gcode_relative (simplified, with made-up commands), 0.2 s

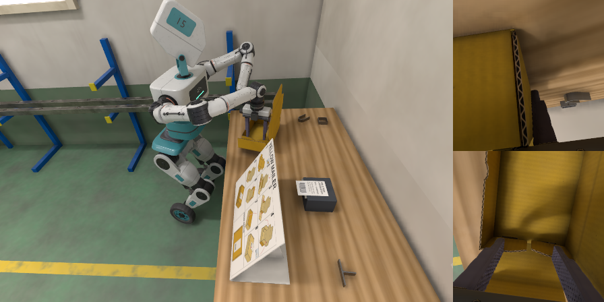R 487 -93 80, -1 0 -100, 100 -4 -1, 77. L 542 126 29, 84 -3 -54, 3 100 0, 10. Base. Camera 722 -1038 820, -30 70 -65, 94 34 -7

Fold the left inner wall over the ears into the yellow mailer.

T1 G91 G1 X-0.1 Y0.0 Z18.6 A0.2 B0.0 C0.2 S77.3
T2 G91 G1 X-0.2 Y0.0 Z5.8 A0.0 B-0.1 C0.1 S7.9
